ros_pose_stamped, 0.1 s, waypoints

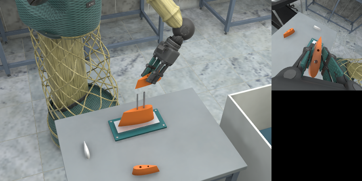R 789 -212 251, -19 -61 -77, -96 28 1, 25. Camera 1422 -1007 1104, -49 55 -68, 74 67 0
pose: {position: {x: 0.7886, y: -0.2124, z: 0.2513}, orientation: {x: 0.565, y: -0.753, z: 0.196, w: 0.274}}
gripper: {position: 0.0250}

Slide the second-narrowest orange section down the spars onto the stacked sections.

pose: {position: {x: 0.7873, y: -0.2646, z: 0.2433}, orientation: {x: 0.477, y: -0.810, z: 0.165, w: 0.297}}
gripper: {position: 0.0000}
